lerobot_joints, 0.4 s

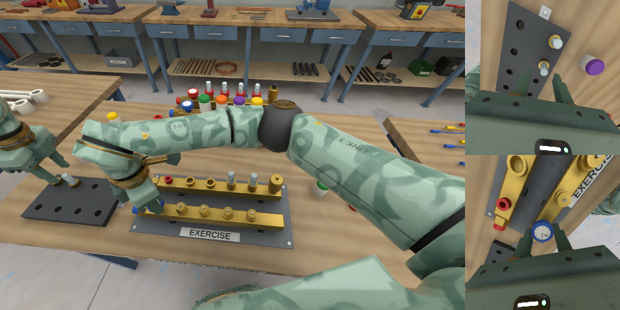R joints 84 -9 -87 84 -140 114 119, 371 127 968, 0 0 -100, -90 -44 0, 41. L joints 92 57 -92 83 119 -102 -42, 526 388 975, 0 1 -100, 99 -17 0, 43. Torso joints 349. Base. Head -14 50. Camera 137 -18 1381, 63 -15 -77, -24 -97 0
{"right_j1.pos": 84.2, "right_j2.pos": -9.2, "right_j3.pos": -87.3, "right_j4.pos": 84.5, "right_j5.pos": -140.3, "right_j6.pos": 114.1, "right_j7.pos": 119.4, "right_grip.pos": 37, "left_j1.pos": 92.3, "left_j2.pos": 56.6, "left_j3.pos": -92.2, "left_j4.pos": 82.6, "left_j5.pos": 119.5, "left_j6.pos": -101.6, "left_j7.pos": -42.0, "left_grip.pos": 39, "t1.pos": 348.5, "forward.pos": 0.0, "left.pos": 0.0, "turn_left.pos": 0.0, "pan.pos": -13.8, "tilt.pos": 49.9}

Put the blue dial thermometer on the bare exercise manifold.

{"right_j1.pos": 83.3, "right_j2.pos": -9.4, "right_j3.pos": -87.9, "right_j4.pos": 83.8, "right_j5.pos": -140.8, "right_j6.pos": 113.3, "right_j7.pos": 119.5, "right_grip.pos": 28, "left_j1.pos": 92.3, "left_j2.pos": 56.5, "left_j3.pos": -92.2, "left_j4.pos": 82.4, "left_j5.pos": 119.5, "left_j6.pos": -101.6, "left_j7.pos": -42.1, "left_grip.pos": 39, "t1.pos": 348.3, "forward.pos": 0.0, "left.pos": 0.1, "turn_left.pos": 0.0, "pan.pos": -13.7, "tilt.pos": 49.9}
